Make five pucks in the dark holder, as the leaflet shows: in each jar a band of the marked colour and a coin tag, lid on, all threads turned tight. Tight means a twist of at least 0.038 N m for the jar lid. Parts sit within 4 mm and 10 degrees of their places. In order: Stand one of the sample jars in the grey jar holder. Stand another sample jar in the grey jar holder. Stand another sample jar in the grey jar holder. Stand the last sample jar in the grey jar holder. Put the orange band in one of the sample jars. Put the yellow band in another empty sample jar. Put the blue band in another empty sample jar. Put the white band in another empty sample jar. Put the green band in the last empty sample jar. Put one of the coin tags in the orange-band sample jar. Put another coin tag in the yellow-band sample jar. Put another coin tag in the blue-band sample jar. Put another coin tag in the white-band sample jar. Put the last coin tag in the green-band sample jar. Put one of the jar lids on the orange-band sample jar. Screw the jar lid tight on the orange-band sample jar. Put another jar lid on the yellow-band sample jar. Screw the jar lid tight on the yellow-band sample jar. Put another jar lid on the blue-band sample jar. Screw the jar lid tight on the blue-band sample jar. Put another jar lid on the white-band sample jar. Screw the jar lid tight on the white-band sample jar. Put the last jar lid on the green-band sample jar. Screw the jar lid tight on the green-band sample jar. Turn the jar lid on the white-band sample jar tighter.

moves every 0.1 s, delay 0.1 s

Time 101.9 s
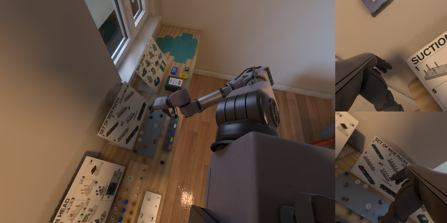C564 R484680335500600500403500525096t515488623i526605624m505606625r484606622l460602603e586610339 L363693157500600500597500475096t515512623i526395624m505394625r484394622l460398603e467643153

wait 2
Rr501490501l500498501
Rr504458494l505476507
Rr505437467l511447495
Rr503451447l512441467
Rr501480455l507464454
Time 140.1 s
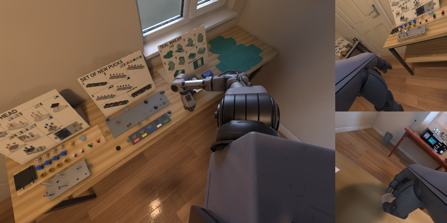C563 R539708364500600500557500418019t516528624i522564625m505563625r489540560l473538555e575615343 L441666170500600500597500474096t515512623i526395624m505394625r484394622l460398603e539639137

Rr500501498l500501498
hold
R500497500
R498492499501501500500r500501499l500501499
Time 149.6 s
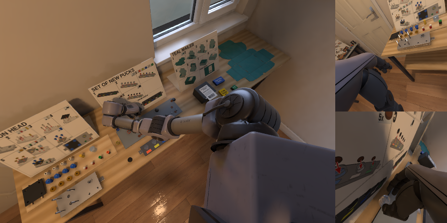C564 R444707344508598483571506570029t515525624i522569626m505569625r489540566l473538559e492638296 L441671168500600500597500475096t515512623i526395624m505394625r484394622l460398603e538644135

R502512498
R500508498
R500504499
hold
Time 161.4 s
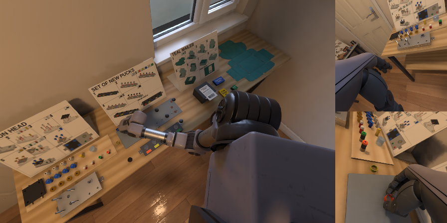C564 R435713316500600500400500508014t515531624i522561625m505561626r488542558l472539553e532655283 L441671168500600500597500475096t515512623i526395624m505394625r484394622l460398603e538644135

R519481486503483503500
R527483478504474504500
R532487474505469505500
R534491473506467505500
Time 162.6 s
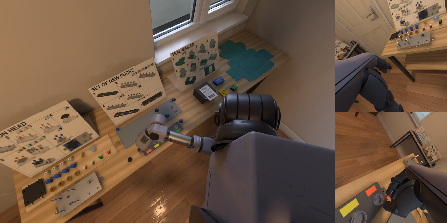C564 R466703292480597514443500418014t515531624i522561625m505561626r488542558l472539553e560654276 L441671167500600500597500475096t515512623i526395624m505394625r484394622l460398603e538644135

hold
R502508498
R504515497
R503514498
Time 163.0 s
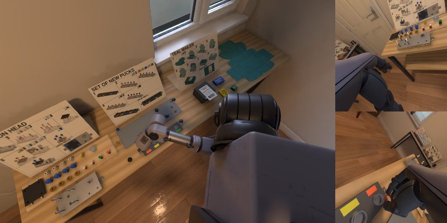C564 R466704291480597514443500418014t515531624i522561625m505561626r488542558l472539553e560654276 L441671168500600500597500475096t515512623i526395624m505394625r484394622l460398603e538644135

R501508499
R501504499
R502503499499500499500
R501502500496500494500
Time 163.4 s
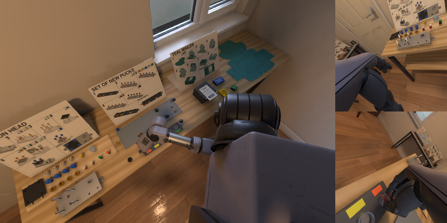C564 R466708291480597514443500418014t515531624i522561625m505561626r488542558l472539553e561654275 L441671168500600500597500475096t515512623i526395624m505394625r484394622l460398603e538644135

R498501502493500490500t501507498m500494497
R495500503491500488500
R496500503492500488500t501506499i500498500m500496498
R497500502495500492500t500502500i500499500m500499500
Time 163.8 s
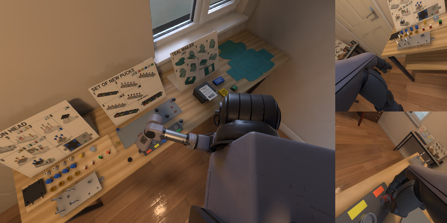C564 R466709291493600504443500418014t515531624i522560625m505561625r488542558l472539553e555655281 L441671168500600500597500475096t515512623i526395624m505394625r484394622l460398603e538644135

Rt499500500i500501500m500501501
R500500500
Rt500500499i500501500m500501500
Rt500499500i500501500m500501500
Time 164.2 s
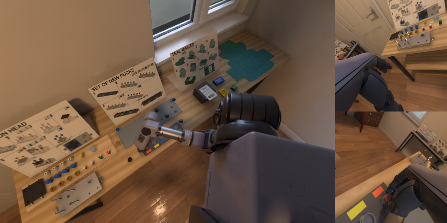C564 R466709291500600500443500418017t515530625i522562625m505562626r488542558l472539553e551655284 L441671168500600500597500475096t515512623i526395624m505394625r484394622l460398603e538644135

R500500500t500497500i500503500m500503499
Rt500496500i500504500m500504500
Rt500498500m500504500r500499502l500499502
Rm500502500r500499505l500499504
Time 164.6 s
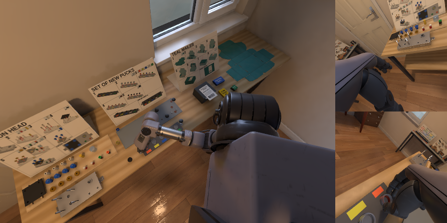C564 R466709291500600500443500418022t515527625i522564625m505565625r488542558l472539553e551655284 L441671168500600500597500475096t515512623i526395624m505394625r484394622l460398603e538644135

Rr500499505l500499505
Rr500499505l500499504
hold
Ri500501501r500499502
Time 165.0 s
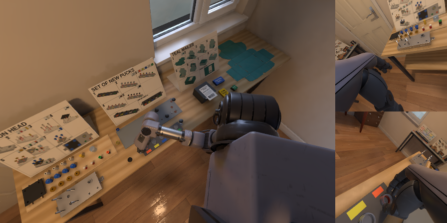C564 R466709291500600500443500418025t515526625i522566625m505567625r489541563l473538558e551655284 L441671168500600500597500475096t515512623i526395624m505394625r484394622l460398603e538644135

Rr500500501l500500501
R500499500r500500501
R500493500
R500486500
R500483500
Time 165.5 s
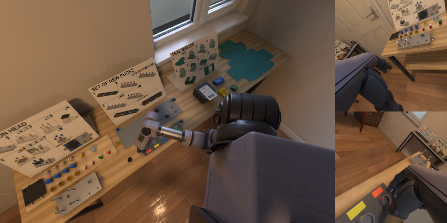C564 R466707291500600500443500418025t515526625i522567626m505567625r489540566l473537559e551655284 L441671168500600500597500475096t515512623i526395624m505394625r484394622l460398603e538644135

R500484500
R500491500
hold
hold
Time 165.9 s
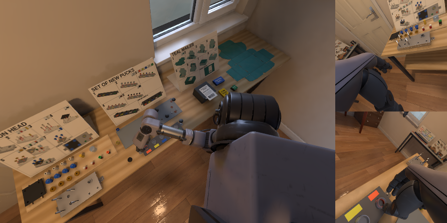C564 R466701291500600500443500418025t515526625i522567626m505567625r489540566l473537559e552655284 L441671168500600500597500475096t515512623i526395624m505394625r484394622l460398603e538644135

B500501500
B504507500
B511518500
B519530500
B525540501
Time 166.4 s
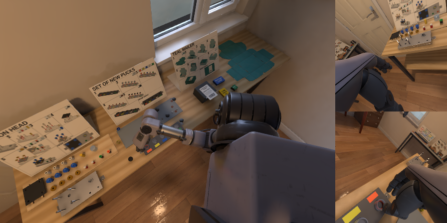C563 R466698295500600500443500418025t515526625i522567626m505567625r489540566l473537559e551652287 L440668171500600500597500474096t515512623i526395624m505394625r484394622l460398603e536641138

B529547501
B530549501
B529546501
B526542500
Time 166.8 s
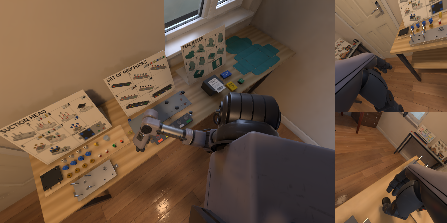C564 R464703284500600500445500417025t515526625i522567626m505567625r489540566l473537559e550657279 L441673160500600500597500477096t515512623i526395624m505394625r484394622l460398603e539646129

B521534500
B514523500
B506510500
hold
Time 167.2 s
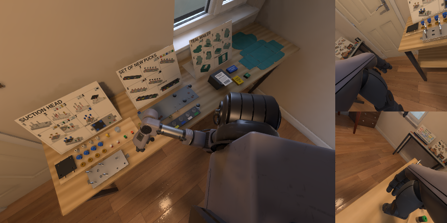C563 R467699292500600500444500417025t515526625i522567626m505567625r489540566l473537559e553653287 L443668168500600500597500476096t515512623i526395624m505394625r484394622l460398603e541642137

hold
hold
hold
hold
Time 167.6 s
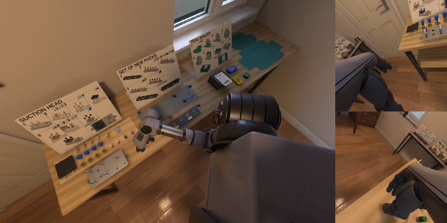C563 R468699293500600500444500417025t515526625i522567626m505567625r489540566l473537559e554653287 L444669169500600500597500476096t515512623i526395624m505394625r484394622l460398603e541642138

hold
R497496508500510500500
R494493518500522500500
R493494528500534500500
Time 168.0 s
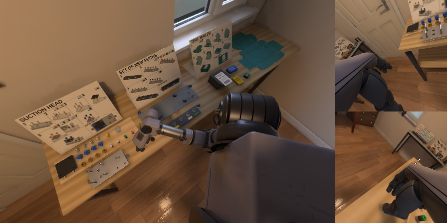C563 R467698294500600500439500421025t515526625i522567626m505567625r489540566l473537559e555652288 L444669169500600500597500476096t515512623i526395624m505394625r484394622l460398603e541642138

R491495532500541500500
R489497535500545500500
R488499536501545501500
R489502535501545501500
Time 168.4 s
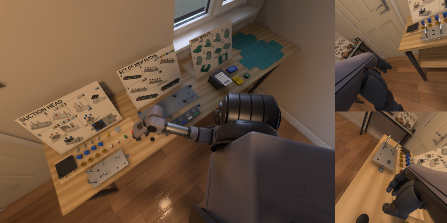C563 R463696308501600499405500467025t515526625i522567626m505567625r489540566l473537559e560651291 L444669169500600500597500476096t515512623i526395624m505394625r484394622l460398603e541642138

R489506535501545500500
R488511535501545500500
R488516535501544500500
R491521527502536500500
